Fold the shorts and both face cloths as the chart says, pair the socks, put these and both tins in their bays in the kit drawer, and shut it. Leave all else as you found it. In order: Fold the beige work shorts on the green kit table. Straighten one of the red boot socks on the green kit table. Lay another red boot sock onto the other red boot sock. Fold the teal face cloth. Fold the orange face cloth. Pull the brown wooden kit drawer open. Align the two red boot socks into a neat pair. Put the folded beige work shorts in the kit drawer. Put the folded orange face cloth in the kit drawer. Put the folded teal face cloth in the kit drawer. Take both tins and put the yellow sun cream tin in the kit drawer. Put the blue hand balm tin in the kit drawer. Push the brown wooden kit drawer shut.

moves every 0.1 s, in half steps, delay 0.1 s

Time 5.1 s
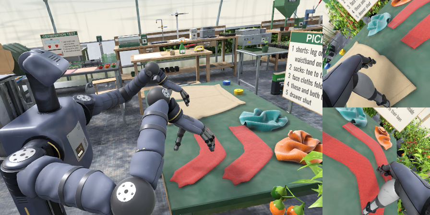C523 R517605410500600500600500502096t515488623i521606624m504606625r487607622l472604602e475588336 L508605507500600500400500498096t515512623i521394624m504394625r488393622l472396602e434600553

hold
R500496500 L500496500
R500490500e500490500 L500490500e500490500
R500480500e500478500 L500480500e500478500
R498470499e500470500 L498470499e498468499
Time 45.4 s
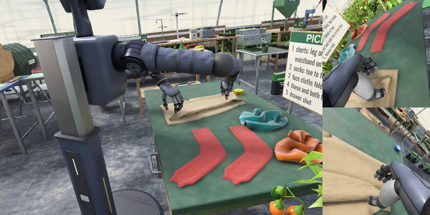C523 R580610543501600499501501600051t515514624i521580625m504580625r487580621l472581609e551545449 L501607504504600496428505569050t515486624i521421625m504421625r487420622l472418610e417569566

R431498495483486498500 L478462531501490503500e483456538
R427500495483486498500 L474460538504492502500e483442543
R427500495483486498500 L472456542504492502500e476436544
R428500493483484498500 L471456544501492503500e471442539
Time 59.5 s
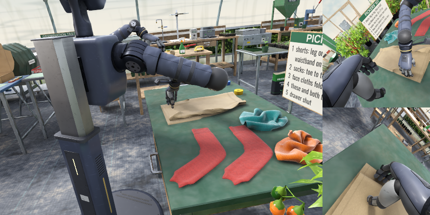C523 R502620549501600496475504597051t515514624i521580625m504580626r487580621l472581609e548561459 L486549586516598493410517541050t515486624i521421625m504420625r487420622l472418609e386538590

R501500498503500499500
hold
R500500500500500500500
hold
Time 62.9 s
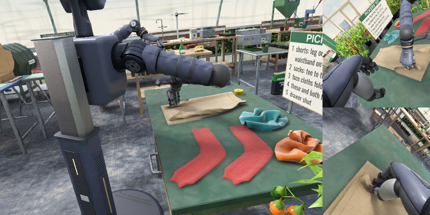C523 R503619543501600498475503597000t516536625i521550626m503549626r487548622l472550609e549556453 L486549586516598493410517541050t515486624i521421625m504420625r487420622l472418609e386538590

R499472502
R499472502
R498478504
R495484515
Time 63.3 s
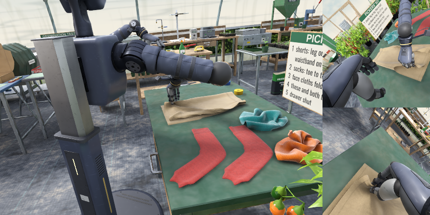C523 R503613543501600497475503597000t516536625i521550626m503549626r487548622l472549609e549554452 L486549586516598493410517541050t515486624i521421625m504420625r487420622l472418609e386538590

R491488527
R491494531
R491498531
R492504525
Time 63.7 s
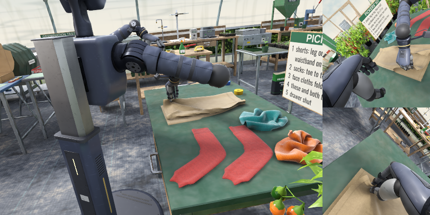C523 R502611549501600497475503597000t516536625i521550626m503549626r487547622l472549609e549557457 L486549586516598493410517541050t515486624i521421625m504420625r487420622l472418609e386538590

R495512515
R497522510
R498528508
R499526506
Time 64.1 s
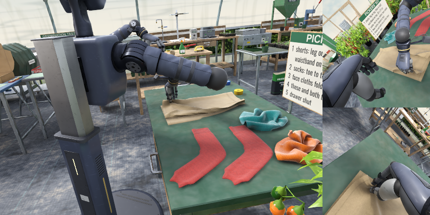C523 R501615553501600497475503597000t516536625i521550626m503549626r487547622l472549609e548561461 L486549586516598493410517541050t515486624i521421625m504420625r487420622l472418609e386538590

R499520502
R500512500
hold
hold
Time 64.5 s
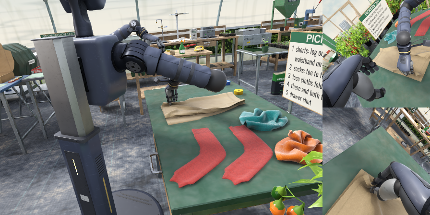C523 R501619553501600498475503597000t516536625i521550626m503549626r487547622l472549609e547564462 L486549586516598493410517541050t515486624i521421625m504420625r487420622l472418609e386538590

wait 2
R496500507t503534483i498483492m501492495r500504501l499503501
R495502515t500506498i500509502m500515502r498522504l495518503
R496502518t499471502i500533503m499538502r499539503l497538500
R496500518t499457500i500543501m500544499r498542499l502544494
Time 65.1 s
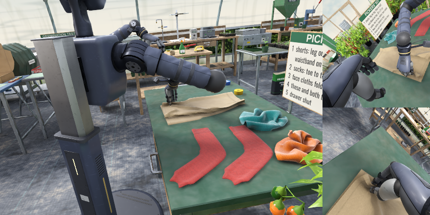C523 R500619555501600497475503597000t516538624i522552626m502553627r487554624l470555611e547565463 L486549586516598493410517541050t515486624i521421625m504420625r487420622l472418609e386538590

R496496518t499456498i499535498m502533497r502526497l504529493
R495492515t500479497i499521496m502517497r502512498l503513495
R497490510i500509498r502507498l501505498
R499488506i500504499
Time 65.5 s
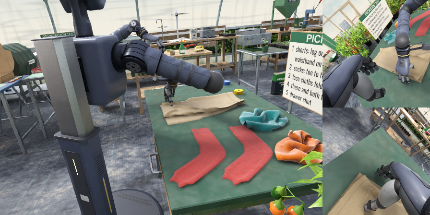C523 R499618558501600497475503597087t515494624i521596626m504598626r487594623l471597606e546567467 L486549586516598493410517541050t515486624i521421625m504420625r487420622l472418609e386538590

R499486502
R500484500t500501500
R501482498r500501500
R502480496
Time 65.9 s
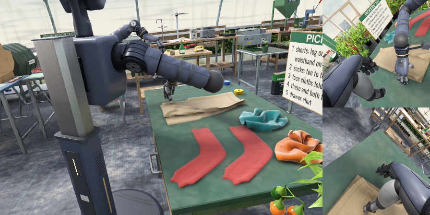C523 R499615559501600497475503597091t515494624i521599625m504600625r487599622l472600605e546566468 L486549586516598493410517541050t515486624i521421625m504420625r487420622l472418609e386538590

R503480495
R503480495
hold
hold
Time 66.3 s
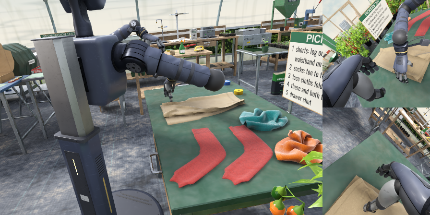C523 R500611558501600498475503597090t515495624i521600625m504600625r487600622l472600605e547564467 L486549586516598493410517541050t515486624i521421625m504420625r487420622l472418609e386538590

R498500499
hold
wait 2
R504496488498500499500
R507494477496500498500
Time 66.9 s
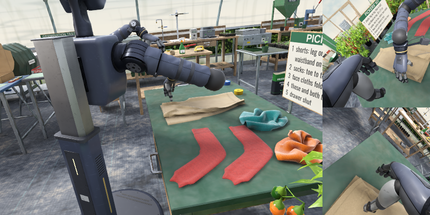C523 R500611558501600497475503597090t515495624i521600625m504600625r487600622l472600605e547564467 L486549586516598493410517541050t515486624i521421625m504420625r487420622l472418609e386538590

R511492461494498499500
R514490449492498498500
R517490444492498498500
R518492442490498497500
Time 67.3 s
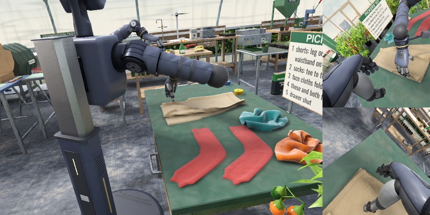C523 R502609548502600493474508596090t515495624i521600625m504600625r487600622l472600605e549559461 L486549586516598492410517541050t515486624i521421625m504420625r487420622l472418609e386538590

R518494442490498497500
R516494441490500497500
R515496443490500497500
R514498445488498496500
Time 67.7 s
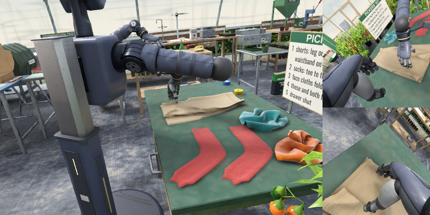C523 R506607535504599486474515595090t515495624i521600625m504600625r487600622l472600605e550549451 L486549586516598492410517541050t515486624i521421625m504420625r487420622l472418609e386538590

R515500447487498498500
R514500449489498499500
R514506449492498498500
R513514448
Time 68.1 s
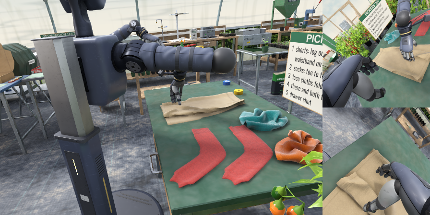C523 R510607523506597478472523593090t515495624i521600625m504600625r487600622l472600605e550540442 L486549586516598492410517541050t515486624i521421625m504420625r487420622l472418609e386538590

R511526456
R508536466
R504536482
R504528493
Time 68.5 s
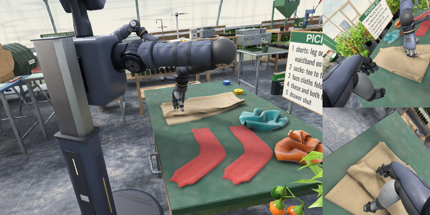C523 R512614514507597477472524593090t515495624i521600625m504600625r487600622l472600605e548531436 L486549585516598493410517541050t515486624i521421625m504420625r487420622l472418609e386538590

R501516498
hold
hold
R500498500
hold
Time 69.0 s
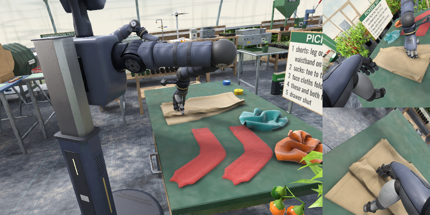C523 R512617514507597477472524593090t515495624i521600625m504600625r487600622l472600605e548532436 L486549586516598493410517541050t515486624i521421625m504420625r487420622l472418609e386538590

R501500494
R502500487
R502500479
R504500470
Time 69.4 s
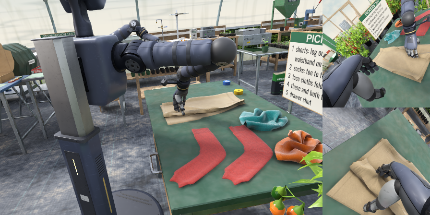C523 R513616512507597477472524593090t515495624i521600625m504600625r487600622l472600605e547531435 L486549586516598493410517541050t515486624i521421625m504420625r487420622l472418609e386538590

R505500467
R504500466
R505500464
R506500465e485468481
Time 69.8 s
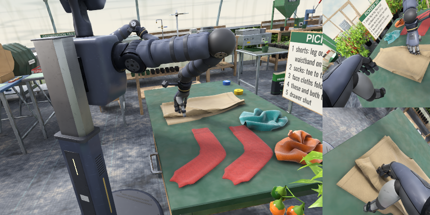C523 R514616505507597477472524593090t515495624i521600625m504600625r487600622l472600605e545523432 L486549586516598493410517541050t515486624i521421625m504420625r487420622l472418609e386538590

R506500465
R505498464
R505500464
R506500465
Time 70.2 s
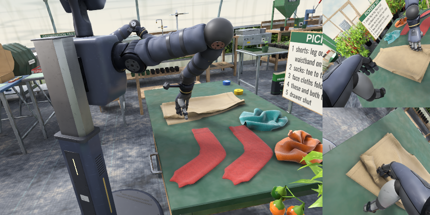C523 R515616497507597477472524593090t515495624i521600625m504600625r487600622l472600605e542515428 L486549586516598493410517541050t515486624i521421625m504420625r487420622l472418609e386538590

R506500465m500499500
R505500464
R505500464
R505500462
